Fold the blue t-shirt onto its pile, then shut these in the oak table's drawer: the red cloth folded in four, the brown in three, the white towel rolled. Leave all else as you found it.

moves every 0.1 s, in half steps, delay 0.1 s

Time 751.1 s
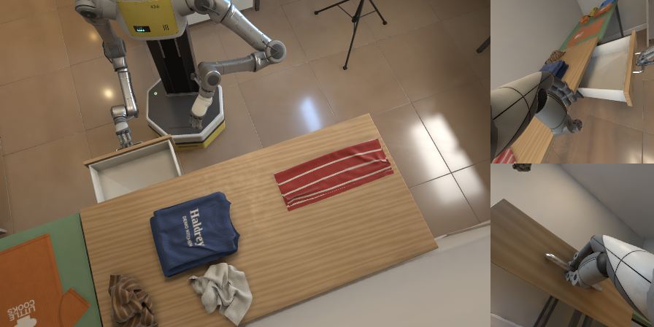C570 R353938427530542415514409460000t518545633i525554636m506549633r488551631e333894550 L449877436496600492543508590039t514477634i525421635m506421635r488421631e534850509

Rt499529486
Rt499529485i494480490
R497498510t499529485r501497499
R493498523t499529486
R491498527t499529486
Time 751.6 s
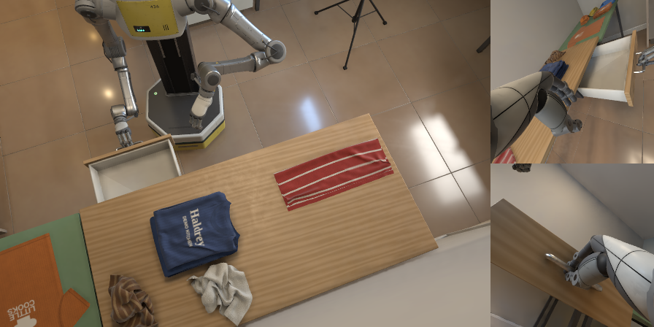C570 R352938428530542415513409460000t518545633i525554635m506549633r488551631e333894551 L449877436496600492543508590039t514477634i525421635m506421635r488421631e534850509

Rt499529486
Rt499529486
Rt499529486
Rt499529486
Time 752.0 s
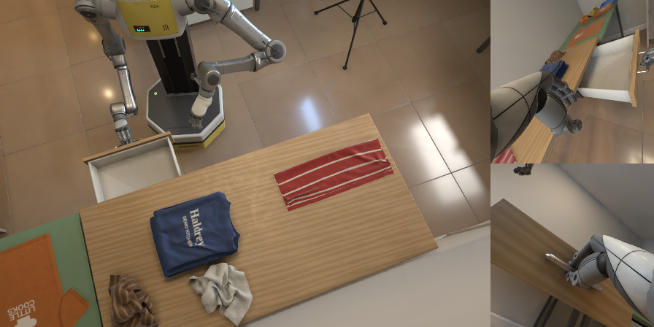C570 R351938431530542415513409460000t518545633i525553635m506549633r489550631e332893553 L448877436496600492543508590039t514477634i525421635m506421635r488421631e534850509

R497498510t498529486
R493498523t498529486
R491498527t498529486
R494498517t498529486
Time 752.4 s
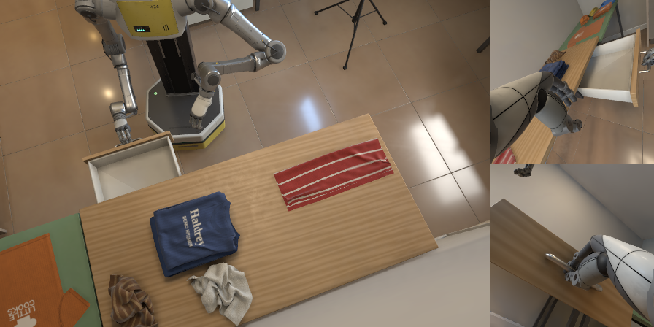C570 R351938433530542415514409460000t518545633i525554635m506549633r489551631e332893555 L449877436496600492543508590039t514477634i525421635m506421635r488421631e534850509

Rt498529486
Rt498529486
Rt498529486
R497498510t498529486
R493498523t498529486
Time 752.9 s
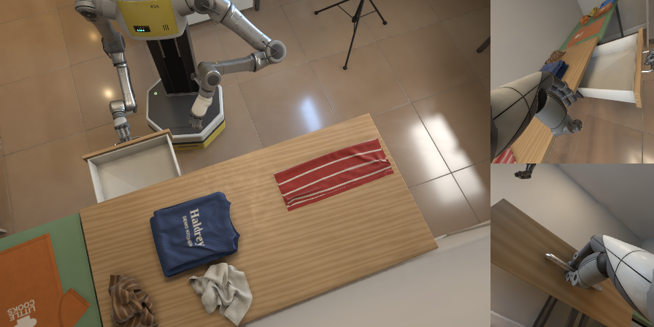C570 R350938434530542415514409460000t518545633i525553635m506549633r489550631e332893556 L449877436496600492543508590039t514477634i525421635m506421635r488421631e534850509

R491498527t498529486
Rt498529486
Rt498529486
Rt498529486
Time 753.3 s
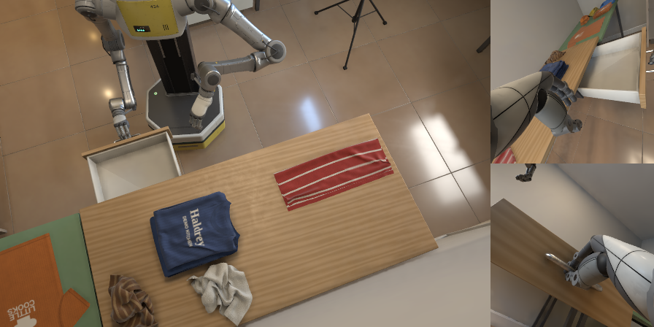C570 R349938438530542415514409460000t518545633i525554635m506549633r489550631e331892559 L448877436496600492543509590039t514477634i525421635m506421635r488421631e534850509

Rt498529486
R497498510t498529486
R493498523t498529486
R491498527t498529486
